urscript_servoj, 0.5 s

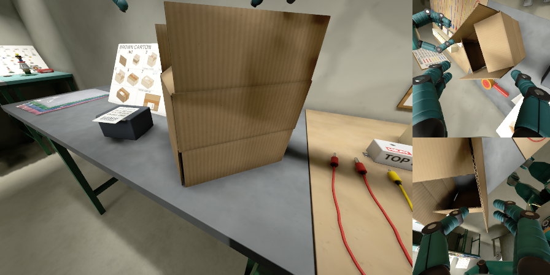R joints 92 44 -45 89 103 -101 -132, 461 -45 317, -8 32 -94, -94 -35 -4, 44, tips 0 -32 145, 12 29 147, -12 30 147. L joints 80 53 -25 76 108 -100 -46, 528 159 365, -1 -67 -74, 2 74 -67, 110, tips 0 64 146, 12 -62 147, -12 -63 147. Torso joints 477. Base. Head 7 32. Camera 197 10 251, 84 10 -53, 11 -99 0
servoj([1.6087, 0.7682, -0.7830, 1.5601, 1.7904, -1.7600, -2.3100]) # right
rq_move(166) # right
set_thumb([0.000, -0.032, 0.145]) # right
set_index([0.012, 0.029, 0.147]) # right
set_middle([-0.012, 0.030, 0.147]) # right
servoj([1.3923, 0.9287, -0.4309, 1.3238, 1.8837, -1.7411, -0.8074]) # left
rq_move(33) # left
set_thumb([0.000, 0.064, 0.146]) # left
set_index([0.012, -0.062, 0.147]) # left
set_middle([-0.012, -0.063, 0.147]) # left
set_torso([0.477])
set_base([0.000, 0.000, 0.0000])
set_head([0.1146, 0.5571])

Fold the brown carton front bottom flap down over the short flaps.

servoj([1.5542, 0.7544, -0.7964, 1.5412, 1.7775, -1.7637, -2.4371]) # right
rq_move(211) # right
set_thumb([0.000, -0.020, 0.144]) # right
set_index([0.012, 0.019, 0.146]) # right
set_middle([-0.012, 0.020, 0.147]) # right
servoj([1.3931, 0.9298, -0.4304, 1.3237, 1.8844, -1.7421, -0.8069]) # left
rq_move(32) # left
set_index([0.012, -0.063, 0.147]) # left
set_base([0.000, 0.000, 0.0001])
